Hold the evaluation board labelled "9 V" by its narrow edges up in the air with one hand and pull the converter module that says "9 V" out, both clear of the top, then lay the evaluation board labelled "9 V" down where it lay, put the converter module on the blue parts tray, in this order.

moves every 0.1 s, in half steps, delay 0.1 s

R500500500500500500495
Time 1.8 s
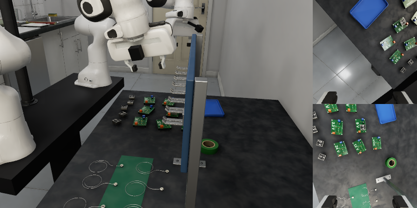C526 R497560435527595514592479468080e374472445 L532565541499598481426487434080e449480628

R502506506497494499500 L499500498499492503500
R508516516492484496500 L499498496497478505500
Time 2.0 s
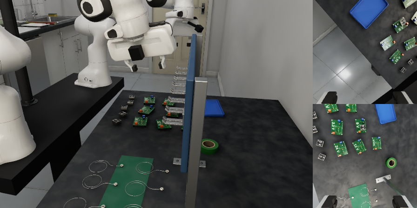C526 R497560435527595514592478468080e374472445 L532565541499598481427486433080e449480628

R513530532485468494500 L498496494497458509500
R519542546479454492500 L497494491494438515500
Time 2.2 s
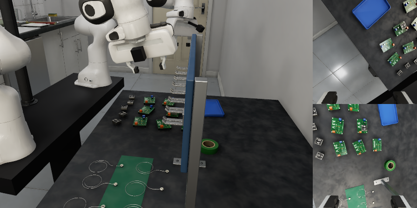C526 R499562437528595513594476477075e375472445 L532564540499598479436484425080e448480628

R525552557473444490500 L498492486493426517500
R527558563471438489500 L498492486492420520500
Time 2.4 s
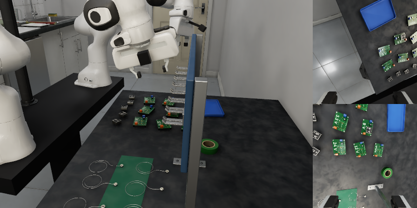C526 R501568443528595509596472499075e378472443 L532564539499597477459478411080e446478625

R527560563471436489500 L496492487490418522500
R528558565470436491500 L496494487491418524500
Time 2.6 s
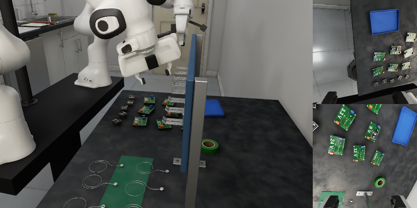C526 R504574450530595506592469526075e385472442 L531563537499596473492473404080e444477622

R528558565470438491500 L496494487492420526500
R527558563470440493500 L496492487492424528500
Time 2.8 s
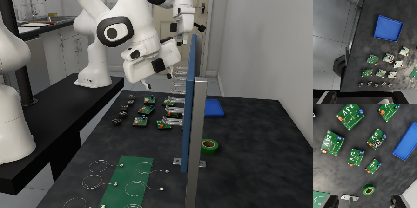C526 R507581457532595502581472551075e392473439 L531562536499595470526471408080e441476619

R527558563469438495500 L498492488492424528500
R528558565467436496500e582530486 L496492487493422530500
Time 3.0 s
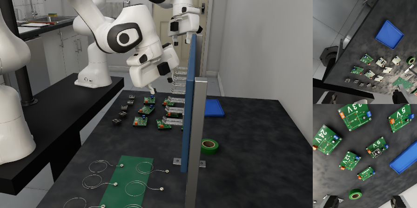C526 R510587464534594498566478572075e401475435 L531561534498594466555473421080e440475617

R526560561469440495500 L493492485494422532500
R523560558470446497500 L496492487492424534500
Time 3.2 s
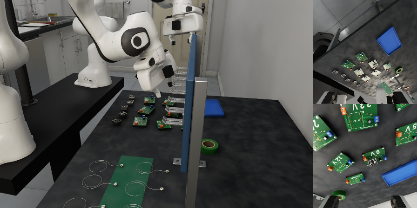C526 R513594471536593495546488588075e411478434 L530560533498593463580479443080e438474615

R518554541479460499500 L498492486493424536500
R511544520489480499500 L496492487493424536500
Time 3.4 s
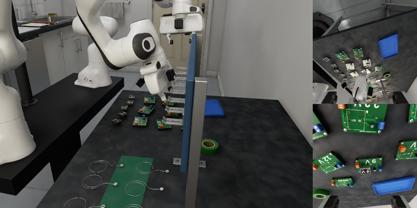C526 R515600477537592492527498596075e419483434 L530559531497591460595490471080e437474613

R503530503 L496492487493424536500
L496492487494424538500
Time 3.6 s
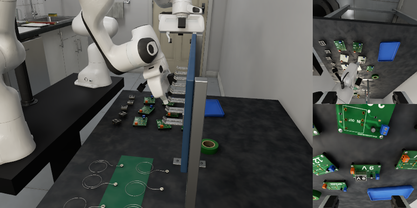C526 R516605479538592491522501597075e424486435 L529558530497590456600504501080e436473612

L496492487494426540500
L493492485493426542500
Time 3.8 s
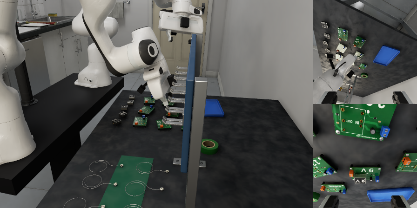C526 R516605479538592491522500597075e425486435 L529557528497588453593519531080e435473611

L496492487494426544500e499500503
L496492487494428544500
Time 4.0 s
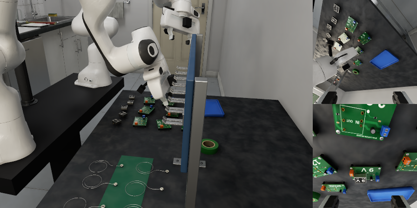C526 R516605479538592491523500597075e425486435 L528557527497587450575535555080e434473610

L498492486494430544500
L496492487494430546500
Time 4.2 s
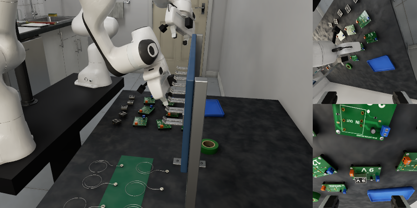C526 R516605479538592491523500597075e424486435 L528556525496585447550548573080e434473611

L496490487495430548500
L496490487493430549500
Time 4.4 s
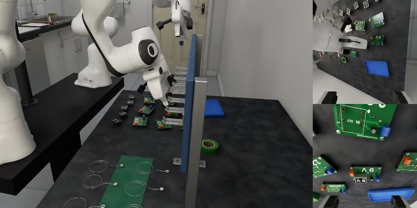C526 R516605479538592491523500597075e424486435 L527555523496583444518556581080e434473610

L496492487494432551500
L496492487494432552500
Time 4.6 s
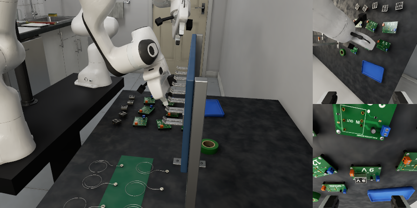C526 R516605479538592491523500597075e425486435 L527554522496580441484558580080e433473610

L496492487494434552500
L496492487495436554500
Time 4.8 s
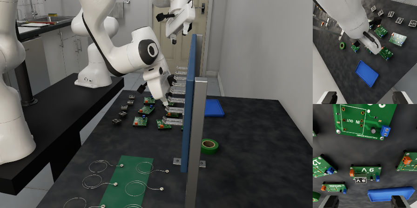C526 R516605479538592491523500597075e425486435 L526553520496578438452553570080e433473609

L496492487495438554500
L496492487494442552500
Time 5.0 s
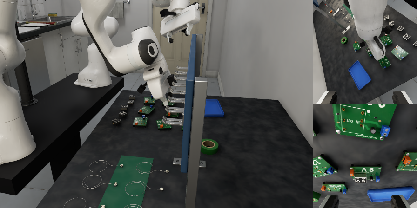C526 R516605479538592491523500597075e425486435 L526552519495576435425540553080e433473608

R500500500 L497494491495452544500
L500496494497466530500
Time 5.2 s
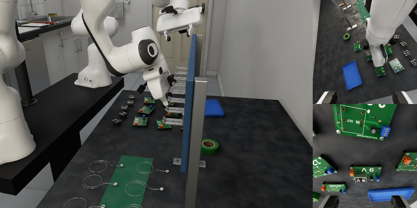C526 R516605479538592491523500597075e425486435 L526551518495574433409525534080e432473608

L498498494497482518500
L499498498498494507500
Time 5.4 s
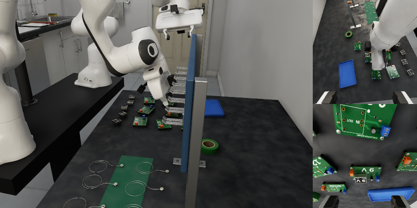C526 R516605479538592491523500597075e425486435 L525551517495573432404515523080e432473608

hold
hold
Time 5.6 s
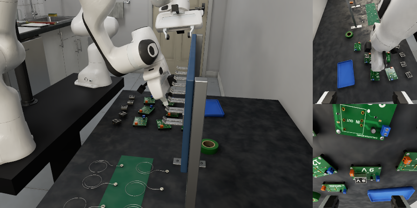C526 R516605479538592491523500597075e425486435 L525551517495572431403514522080e432473608

hold
R504516499 L500500500500500500500
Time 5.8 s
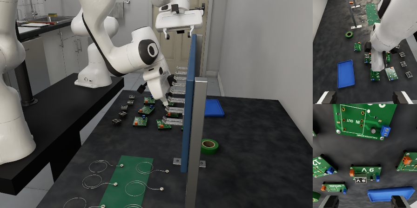C526 R516605479538592491523500597075e425486435 L525551517495572431403514522080e432473608

R506534500500498500500
R511552501
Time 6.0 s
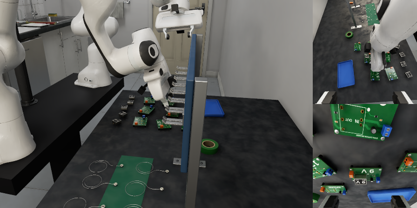C526 R517608478538592491523500597075e426487435 L525550517495572431403514522080e432473608

R511556501
R508548499
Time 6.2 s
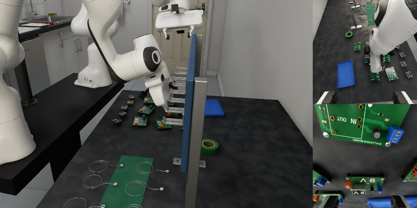C526 R518614479538592491522500598075e430490435 L525551517495572431403514522080e432473608

R506532498
R504514499
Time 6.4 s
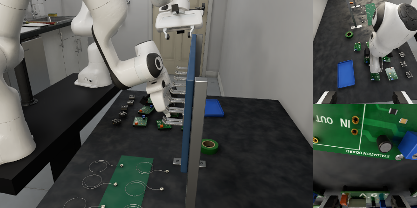C526 R519619478538592491522500598075e433494436 L525551517495572431403514522080e432473608

hold
hold
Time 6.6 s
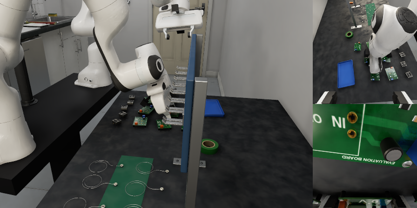C526 R519620478538592491522500598075e435495436 L526551517495572431403514522080e432473608

R501500502500500500473
hold
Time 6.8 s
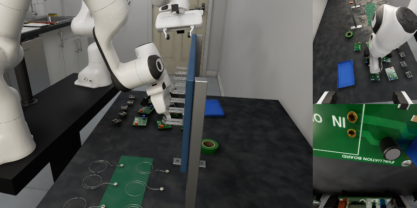C526 R519620478538592491522500598075e435495436 L525551517495572431403514522080e432473608

R500500500
hold
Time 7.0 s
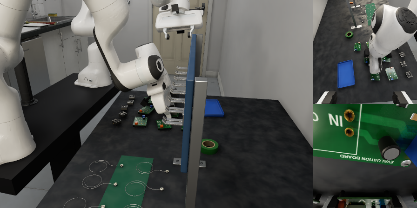C526 R519620478538592491522500598064e435495436 L525551517495572431403514522080e432473608

hold
hold
R500484500 L500500500500500500460
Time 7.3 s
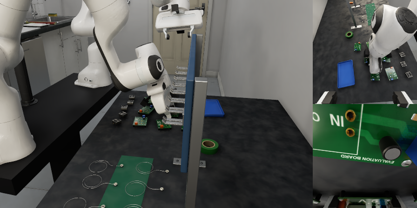C526 R519620478538592491522500598064e435495436 L525551517495572431403514522080e432473608

R500466500500498500500 L500500500500500500460
R500450500500488500500 L498500501500500500460
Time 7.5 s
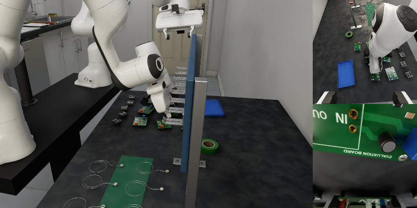C526 R519617478538592491522500598064e434494436 L525551517495572431403514522080e432473608

R499448498503474501500 L500500500500500500460e504500507
R501460497503462501500 L500500500500500500479
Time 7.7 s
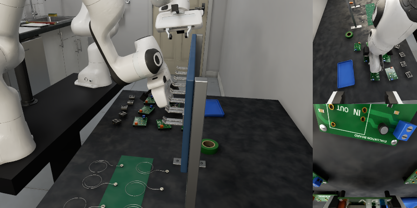C526 R519612478539592494515500599064e431491435 L525551517495572431403514522046e432473608

R503478497504454499500 L499502498
R501488497503450497500 L501510489502502499500
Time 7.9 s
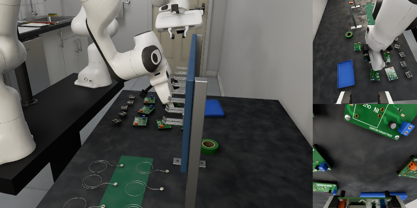C526 R519608478538592501498499600064e429489432 L525551517495572431403514522036e433473609

R503488495504450494500 L501522479502506499500
R503488497504450492500 L502540461500512500500
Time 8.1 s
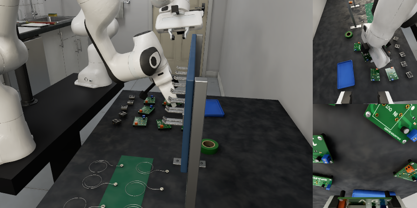C526 R519606478539592510478499598064e428489428 L525552515494573432404514523036e433473607

R503488497505450490500 L504552448500514500500
R501486497504450488500 L505562437500518500500
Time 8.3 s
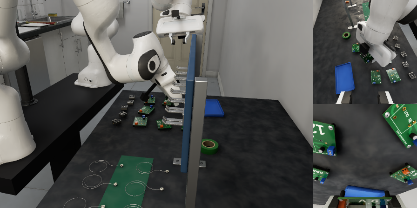C526 R519605478539590519459498591064e429490423 L526557510490573432405514528036e434474599

R501486496504452486500 L507566437500518500500
R501488496505454484500e504532423 L506570435500518500500
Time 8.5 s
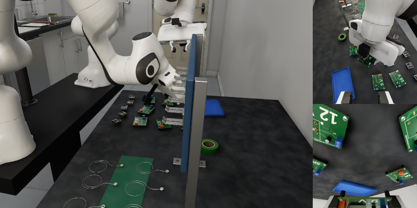C526 R520603477539588528442500581064e429492417 L526564503486573433407514535036e435476587

R501488496504454482500 L502568436498516501500
R503488495504456480500 L497564440498512501500
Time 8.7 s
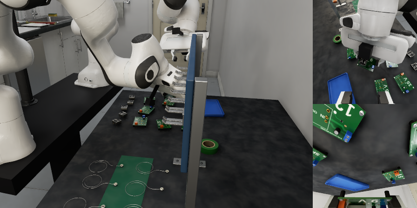C526 R519602477539585536428503570064e429495409 L527572496481573435410514542036e437481575

R502488499504460480500 L494556449498508501500
R501490497505470484500 L491542461
